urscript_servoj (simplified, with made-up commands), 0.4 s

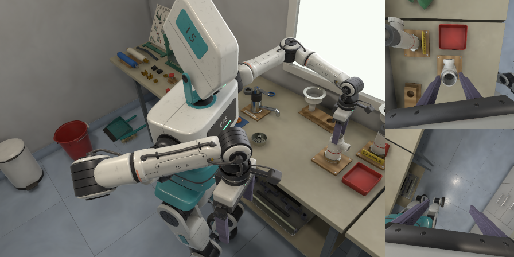R joints -8 132 36 110 138 -94 39, 336 -286 431, 0 0 -100, 0 -100 0, 128. L joints 103 65 -112 91 -85 80 -165, 473 412 162, 0 0 -100, -17 -99 0, 58. Torso joints 377. Base. Camera 536 -669 1133, -46 59 -67, 84 53 -11
right: servoj([-0.1344, 2.3072, 0.6269, 1.9254, 2.4007, -1.6414, 0.6803])
right: rq_move(0)
left: servoj([1.8052, 1.1420, -1.9474, 1.5921, -1.4798, 1.4042, -2.8870])
left: rq_move(139)
set_torso([0.377])
set_base([0.000, 0.000, 0.0000])

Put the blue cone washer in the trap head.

left: servoj([1.8349, 1.1511, -1.9300, 1.5991, -1.4707, 1.4496, -2.8916])
set_base([0.000, 0.000, 0.0004])
